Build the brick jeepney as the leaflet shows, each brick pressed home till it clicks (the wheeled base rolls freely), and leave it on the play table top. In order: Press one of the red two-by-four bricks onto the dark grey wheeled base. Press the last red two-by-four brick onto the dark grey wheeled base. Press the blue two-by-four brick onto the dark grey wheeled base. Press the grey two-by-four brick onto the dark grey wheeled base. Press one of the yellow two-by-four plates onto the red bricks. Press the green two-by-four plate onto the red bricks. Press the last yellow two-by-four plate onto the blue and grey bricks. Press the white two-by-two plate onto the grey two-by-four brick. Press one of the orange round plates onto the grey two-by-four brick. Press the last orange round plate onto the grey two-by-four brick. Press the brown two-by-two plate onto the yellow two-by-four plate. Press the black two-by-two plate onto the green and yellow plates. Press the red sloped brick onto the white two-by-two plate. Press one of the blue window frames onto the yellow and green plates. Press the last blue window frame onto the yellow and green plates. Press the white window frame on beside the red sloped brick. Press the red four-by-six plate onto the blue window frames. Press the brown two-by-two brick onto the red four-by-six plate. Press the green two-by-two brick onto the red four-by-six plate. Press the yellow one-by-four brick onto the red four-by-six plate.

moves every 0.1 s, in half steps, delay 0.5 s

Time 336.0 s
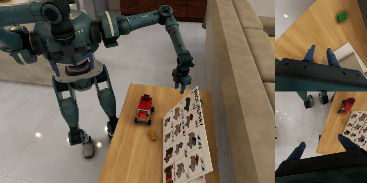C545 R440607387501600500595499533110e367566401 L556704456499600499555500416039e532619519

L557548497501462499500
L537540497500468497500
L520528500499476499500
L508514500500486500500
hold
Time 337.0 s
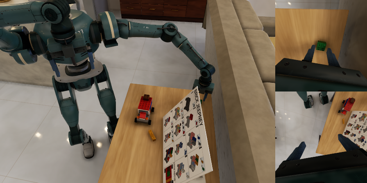C545 R440607387501600500595499533110e367566401 L586723455500600499592500461039e536633499

L500518500
L500518500
L499512501
hold
hold
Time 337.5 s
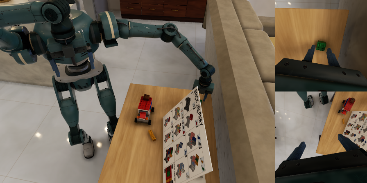C545 R440607387501600500595499533110e367566401 L586724456500600499592500460037e536633499

L501500499500500500470
hold
hold
hold
hold
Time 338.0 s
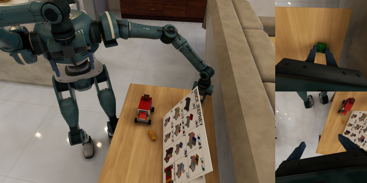C545 R440607387501600500595499533110e367566401 L586727456500600499592500460029e536634498

hold
L492478500
L480456500
L459440499500498500500
L436432496
L422432496500496500500
L414438493
